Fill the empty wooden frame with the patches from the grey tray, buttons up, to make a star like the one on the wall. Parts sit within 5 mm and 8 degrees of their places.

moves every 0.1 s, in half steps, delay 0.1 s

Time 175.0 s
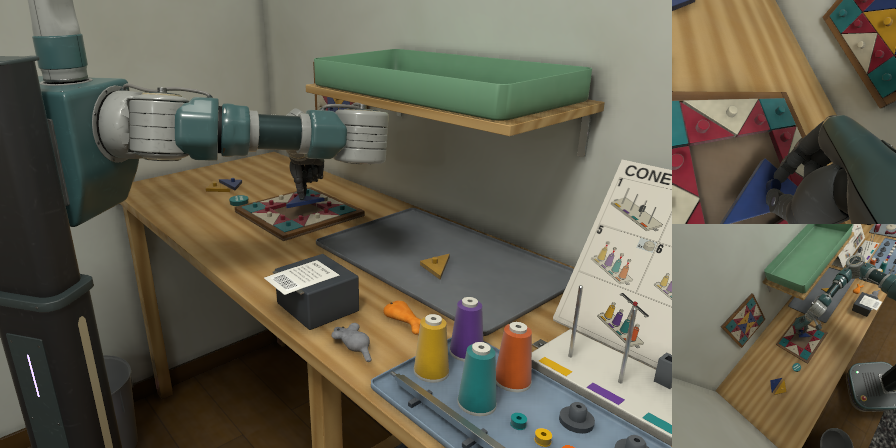C523 R474632597500600500520500598001t516535624i516558625m507545563r490543556l478542551e505568498

R498526496
R496520498
R498516496500498500500
R499508490500486500500
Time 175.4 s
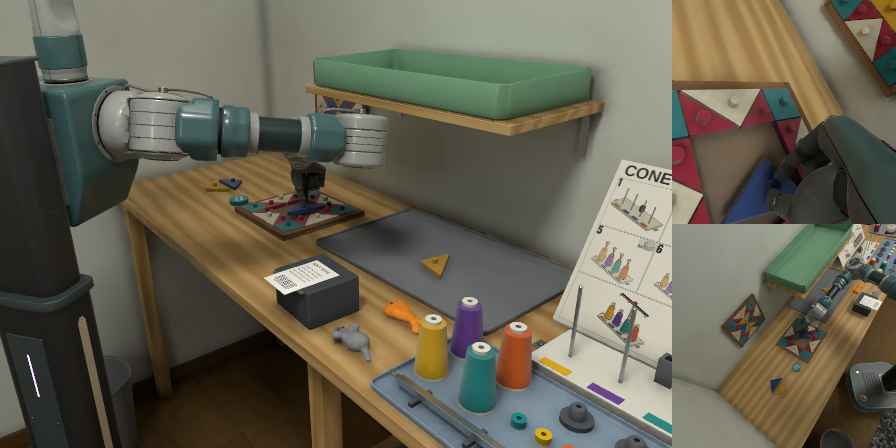C523 R475636596500600500522500598001t516535624i516558625m507545563r490543556l478542551e505570498

R505504482500472500500
R504500478502468500500
R503500482502472500500
R499504488500484500500
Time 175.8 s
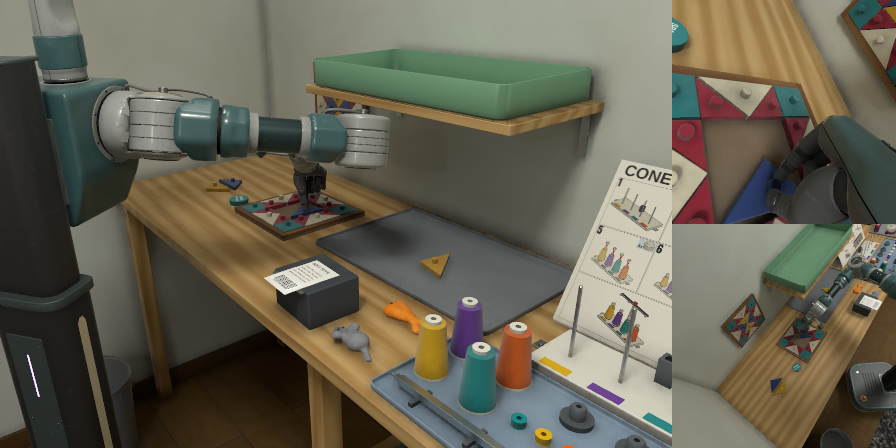C523 R476638594500600500510500600001t516535624i516558625m507545563r490543556l478542551e506569494

R498506496
R498508496
hold
R498502496
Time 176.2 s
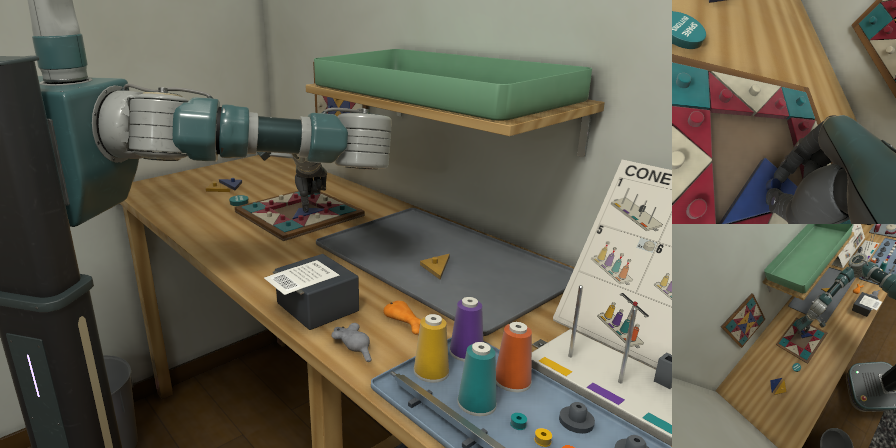C523 R476639593500600500500500600001t516536624i516558625m507545563r490543556l478542551e506569493

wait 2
Rt500503499i500496499
Rt499500500i500499500
Rt500499500i500501500
Rt500498500i500502500
Rt500497500i500502500
Rt500497500i500502500
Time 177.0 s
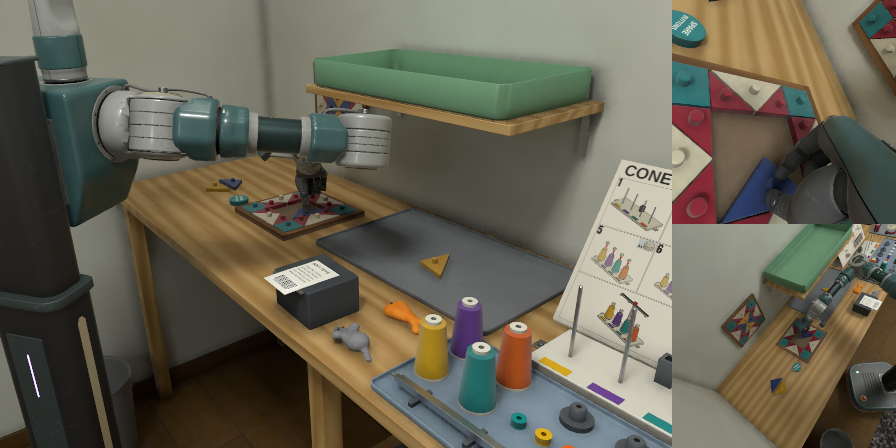C523 R476639593500600500501500600003t516535624i516560625m507545563r490543556l478542551e506569492

Rt500496500i500503500
Rt500496500m500500502r500498502l500499501
Ri499503500m500499506r500498506l501498505
Rm500498507r500499505l500498503
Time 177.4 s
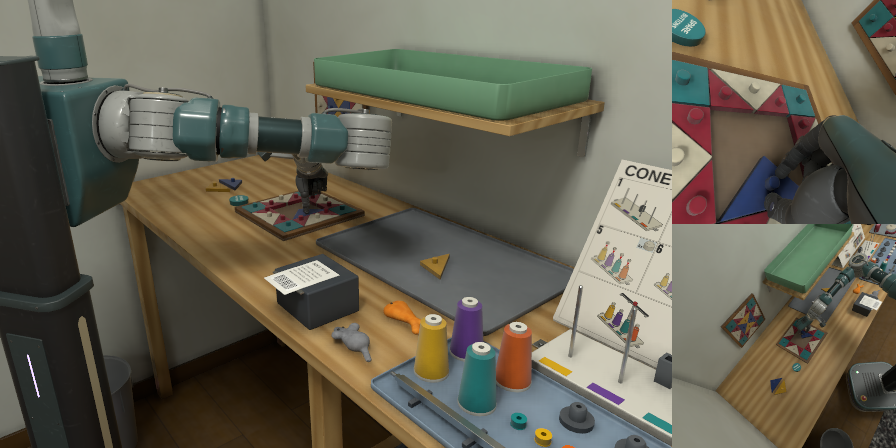C523 R476639592500600500501500600009t516530624i516563625m507545563r490542556l478542551e506569492

R492490501m500500505r500500503l501498505
R488472503t499499501m499501504r500500502l500500503
R471458518m499501503r500500502e496490526
R445456542500502500500m500500502r500500502l500500502e488490559
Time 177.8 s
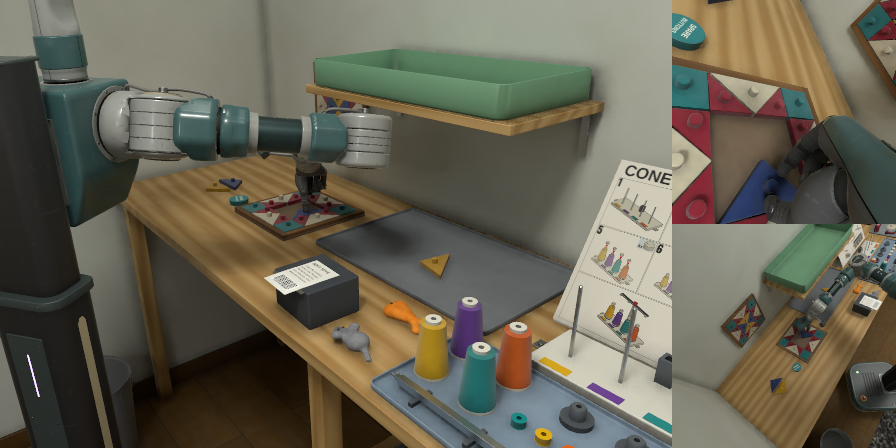C523 R476637593500600500501500600011t515529624i515565625m506544570r490541561l478539557e506569493

R417466568m500500502r500500502
R398482584500504500500r500500502
R390494590500506500500m500500502r500500502l501500501
R388500590500506500500r500500502
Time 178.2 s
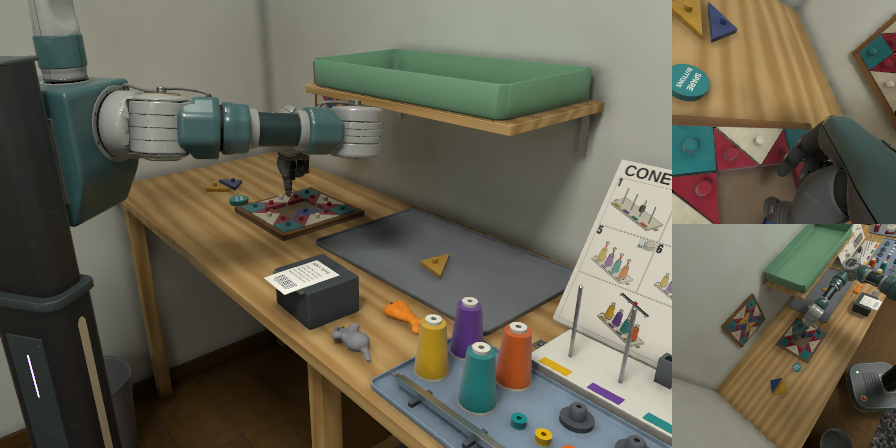C523 R462630605500600500502500600012t515528625i515565625m506544573r490541564l478539559e502568508

R388500590500506500500m500499501e428514615
R388500590500506500500e418512610
R388498590e409512603
R388500590502506500500e399510598
